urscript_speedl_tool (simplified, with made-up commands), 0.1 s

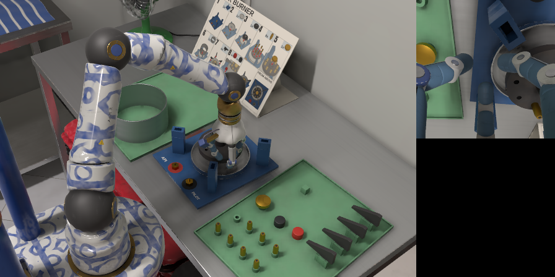R 58 1034 1019, 0 100 2, -19 -2 98, 30, tips 0 -23 147, 19 11 147, -20 12 147. Base. Camera 1175, 0 69 73, 100 0 0

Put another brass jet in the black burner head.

speedl(in_tool([0.068, -0.207, 0.038, 0.07, 0.01, 0.05]), a=5)
rq_move(202)
set_thumb([0.000, 0.000, 0.000])
set_index([0.000, 0.000, 0.000])
set_middle([0.000, 0.000, 0.000])
set_base([0.000, 0.000, 0.00])
